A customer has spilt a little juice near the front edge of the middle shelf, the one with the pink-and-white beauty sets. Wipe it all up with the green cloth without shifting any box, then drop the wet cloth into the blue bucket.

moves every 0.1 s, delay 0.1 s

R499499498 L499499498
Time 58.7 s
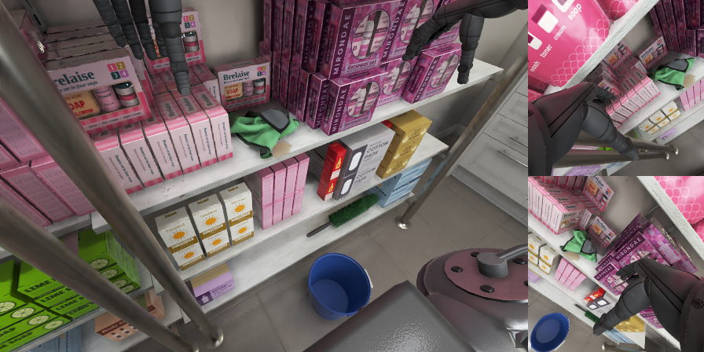C547 R567545351500600500452500588081t513490603i518589604m503590605r489590602l476588586e611524268 L473530317500600500548500412081t513510603i518411604m503410605r489410602l476412586e433484238

R495505500501499501500
R489513503502498502500
R479525508504496504500
R470534512505494506500
R462540516505494507500
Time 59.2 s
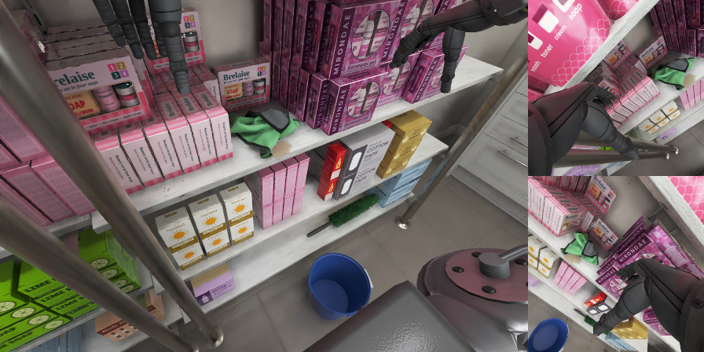C547 R562551354497600502449496586081t513490603i518589604m503590605r489590602l476588586e612526269 L473530317500600500548500412081t513510603i518411604m503410605r489410602l476412586e433484238

R456542517505494507500
R452542518504495507500
R449540519504496506500
R447537519503497504500
R444533520502498503500
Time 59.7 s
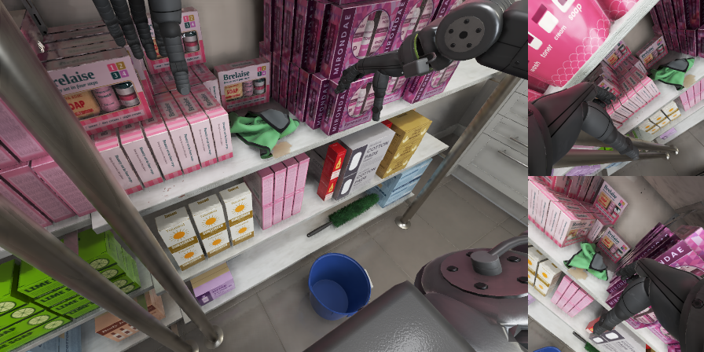C547 R542570362487599507444486581081t513490603i518589604m503590605r489590602l476588586e611533282 L473530317500600500548500412081t513510603i518411604m503410605r489410602l476412586e433484238

R443530522502500502500
R443527525501502501500
R444524530501504499500
R445521534500505497500e437569555
R446518537499506495500e435540548
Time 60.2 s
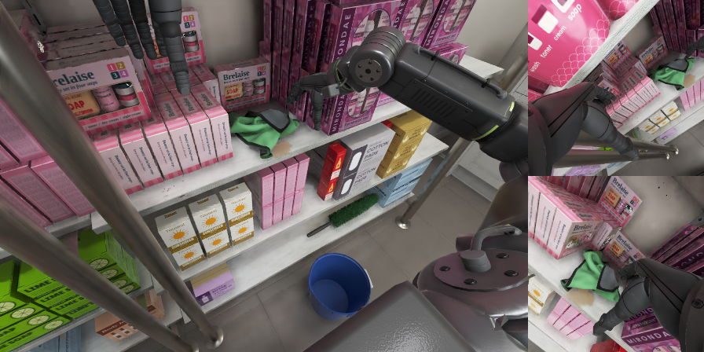C547 R518583374486599508445486582081t513490603i518589604m503590605r490590602l476588586e599562308 L473530317500600500548500412081t513510603i518411604m503410605r489410602l476412586e433484238

R449516539499507493500e437512543
R456518536499507493500e448499533
R466524532500506494500e456499524
R478527524500504496500e470505513 L501500498
R487528515
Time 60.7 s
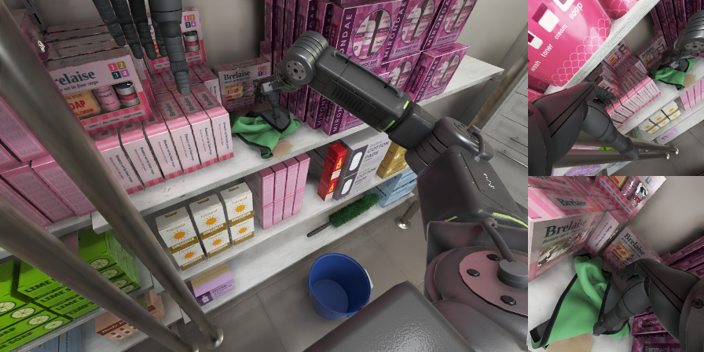C547 R499593390496600505451493587081t513490603i518589604m503590605r490590602l476588586e574571326 L473530316500600500548500412081t513510603i518411604m503410605r489410602l476412586e434484237

R494520508
R497511502 L500499498
hold
hold
hold
